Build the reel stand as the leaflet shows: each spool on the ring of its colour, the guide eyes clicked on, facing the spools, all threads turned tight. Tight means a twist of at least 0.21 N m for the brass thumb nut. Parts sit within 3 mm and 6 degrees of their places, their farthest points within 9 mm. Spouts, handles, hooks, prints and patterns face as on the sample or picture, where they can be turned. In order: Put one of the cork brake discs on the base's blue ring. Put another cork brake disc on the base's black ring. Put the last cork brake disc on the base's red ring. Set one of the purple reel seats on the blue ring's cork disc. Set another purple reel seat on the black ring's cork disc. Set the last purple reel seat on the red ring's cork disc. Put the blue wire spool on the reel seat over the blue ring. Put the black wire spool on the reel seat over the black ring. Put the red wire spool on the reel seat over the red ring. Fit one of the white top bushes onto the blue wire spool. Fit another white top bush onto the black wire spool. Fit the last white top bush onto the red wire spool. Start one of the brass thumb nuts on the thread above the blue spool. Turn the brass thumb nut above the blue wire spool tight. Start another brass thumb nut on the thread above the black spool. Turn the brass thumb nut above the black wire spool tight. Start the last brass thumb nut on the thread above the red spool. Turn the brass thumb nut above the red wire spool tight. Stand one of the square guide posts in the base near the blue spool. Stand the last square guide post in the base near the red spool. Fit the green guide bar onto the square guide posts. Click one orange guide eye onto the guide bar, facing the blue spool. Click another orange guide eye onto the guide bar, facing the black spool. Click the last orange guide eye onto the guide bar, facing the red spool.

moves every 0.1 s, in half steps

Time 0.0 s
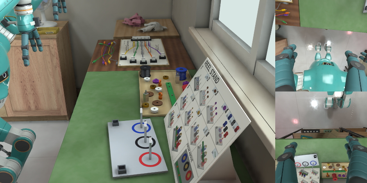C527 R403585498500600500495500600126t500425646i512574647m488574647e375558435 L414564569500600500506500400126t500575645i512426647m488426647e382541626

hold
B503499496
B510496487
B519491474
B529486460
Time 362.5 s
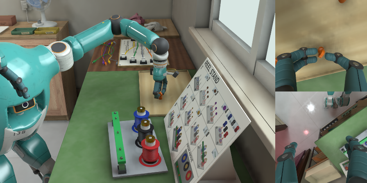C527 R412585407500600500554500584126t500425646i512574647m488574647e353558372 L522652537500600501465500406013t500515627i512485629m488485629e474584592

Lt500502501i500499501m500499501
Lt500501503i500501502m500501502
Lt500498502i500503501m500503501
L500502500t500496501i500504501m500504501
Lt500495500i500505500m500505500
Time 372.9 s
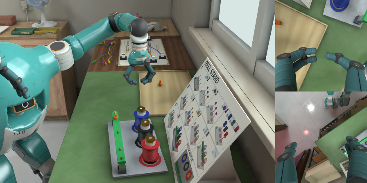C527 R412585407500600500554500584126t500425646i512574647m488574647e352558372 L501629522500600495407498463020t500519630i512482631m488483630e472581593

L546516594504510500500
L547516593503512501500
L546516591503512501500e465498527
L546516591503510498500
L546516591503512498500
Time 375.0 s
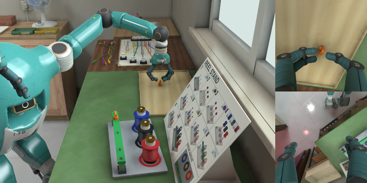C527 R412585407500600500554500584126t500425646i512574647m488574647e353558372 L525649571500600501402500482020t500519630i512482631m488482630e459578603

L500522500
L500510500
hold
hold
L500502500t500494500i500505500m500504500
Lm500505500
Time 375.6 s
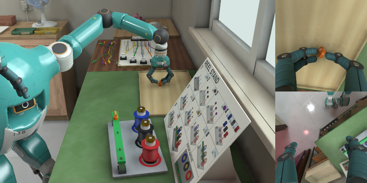C527 R412585407500600500554500584126t500425646i512574647m488574647e353558372 L525652571500600500402500482016t500517630i512483631m488484631e460578603

Lt500494500i500505500m500505500
Lt500496500i500505500m500505500
Lt500497500i500505500m500505500
Lt500497500i500505500m500505500
Lt500497500i500506500m500505500
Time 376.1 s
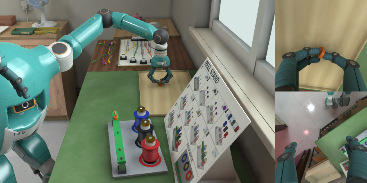C527 R412585407500600500554500584126t500425646i512574647m488574647e353558372 L525652571500600500402500482003t500511630i512490631m488491631e460578603

Lt500501500i500501500m500505500
L500502500t500500499i500501499m500501500
Lt500498498i500502498m500501499
Lt500496498i500503499m500501499
Li500503499
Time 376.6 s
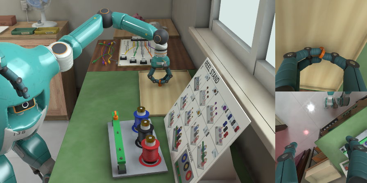C527 R412585407500600500554500584126t500425646i512574647m488574647e353558372 L525652571500600500402500482000t500510629i512492630m488494630e460578603

L500492500i500503499
L500480500t500497498i500504498m500501499
L500458500m500502499e494504506
L499436498t500496498
L494422483
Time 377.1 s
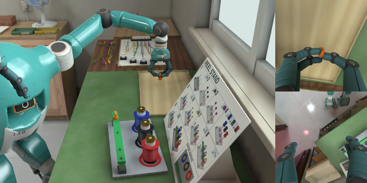C527 R412585407500600500554500584126t500425646i512574647m488574647e353558372 L525641570500600500402500482000t500509629i512492631m488496629e459579604

L485416462i500505498
L476426437500496500500
L468448416500488500500t500496497i500506497m500501499
L463472405501484502500t500495497m500502499
L463486400499484503500i500507496
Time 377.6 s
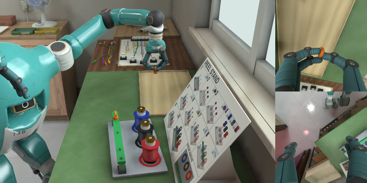C527 R412585407500600500554500584126t500425646i512574647m488574647e353558372 L517626550500600501404500474000t500509629i512492631m488497629e463578601

L462494399498486501500
L462496399500486500500t500494497
L462496399500486500500
L464498398498486501500i500508496m500502500
L462498399498486501500t500494496m500502499e551506442
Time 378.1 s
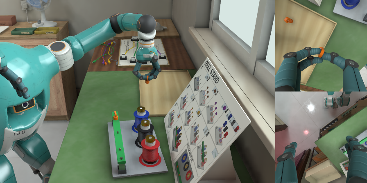C527 R412585407500600500554500584126t500425646i512574647m488574647e353558372 L508625525500600501407500462000t500509630i512492631m488497629e476582590

L462498399498486501500i500509495
L462496399500488500500t500493496m500502499
L462498399500488500500
L462496399500486500500
L462496399498486501500i500510494m500502499e535498406
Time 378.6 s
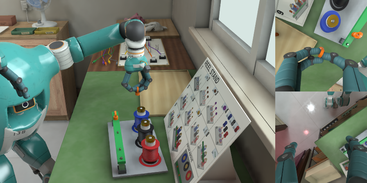C527 R412585407500600500554500584126t500425646i512574647m488574647e353558372 L496624494500600501413501450000t500508630i512491632m488499628e489584568

L462496399498486501500
L462496399500486500500t500493495
L462498399500486500500
L462498399498486501500
L463504400498486501500e499494401
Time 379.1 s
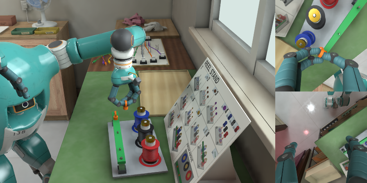C527 R412585407500600500554500584126t500425646i512574647m488574647e352558372 L486624466499600501421500439000t500508630i512491632m488499628e495583540

L463512405499486498500
L472526426499490498500
L483542454
L494544480
L500530496
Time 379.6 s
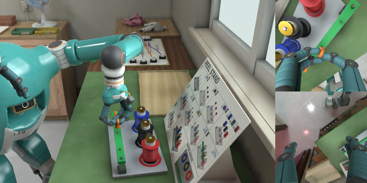C527 R412585407500600500554500584126t500425646i512574647m488574647e353558372 L481632451500600501424500435000t500508630i512491632m488499628e494586523

L500514500
hold
hold
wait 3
L498506501496510493500
L497510502491518486500
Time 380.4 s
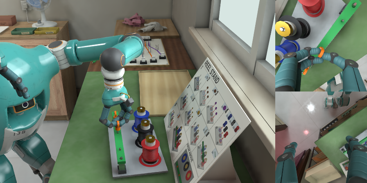C527 R412585407500600500554500584126t500425646i512574647m488574647e353558372 L481634451502600499423501437000t500508630i512491632m488499628e494587524

L497510502494516490500
L500510500495508496500
L500512500
L500510500
L500506500
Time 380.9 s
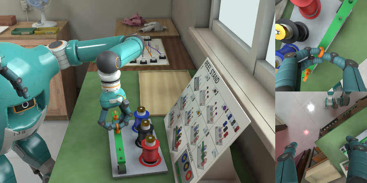C527 R412585407500600500554500584126t500425646i512574647m488574647e353558372 L480637452507600495418502443000t500508630i512491632m488499628e495588526

hold
hold
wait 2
L500508500
L500514500
L500518500
